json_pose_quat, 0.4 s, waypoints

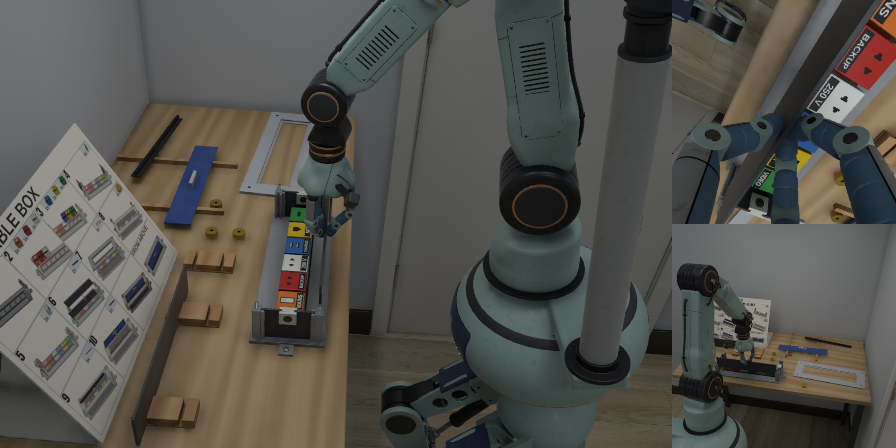R 293 -50 908, -2 1 -100, 100 -2 -2, 0, tips 0 -9 146, 5 5 144, -4 5 146. Base. Camera 281 896 1620, -1 -80 -59, -100 -3 6
{"arm": {"position": [0.293, -0.050, 0.908], "rotation": [0.009, -0.713, -0.702, 0.003], "gripper": 0.000, "thumb": [0.000, -0.009, 0.146], "index": [0.005, 0.005, 0.144], "middle": [-0.004, 0.005, 0.146]}, "base": [0.000, 0.000, 0.000]}

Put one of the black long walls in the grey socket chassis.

{"arm": {"position": [0.293, -0.050, 0.861], "rotation": [0.003, -0.713, -0.701, 0.001], "gripper": 0.048, "thumb": [0.000, 0.025, 0.119], "index": [-0.031, -0.018, 0.105], "middle": [0.032, -0.019, 0.103]}}
